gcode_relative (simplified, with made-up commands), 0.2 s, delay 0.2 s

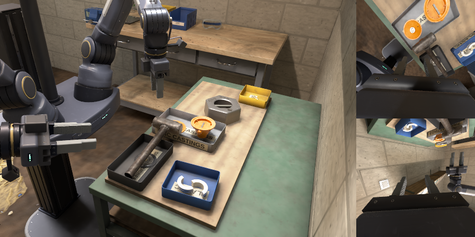R 463 -315 1149, 63 75 -19, -77 64 0, 50. L 425 47 1083, 1 3 -100, 74 -67 -1, 45. Base. Camera 821 -654 1501, -34 76 -55, 90 43 4

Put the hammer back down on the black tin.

T1 G91 G1 X0.0 Y0.4 Z0.1
T2 G91 G1 X-4.9 Y5.7 Z5.8 A-0.5 B-0.1 C-4.9 S44.9
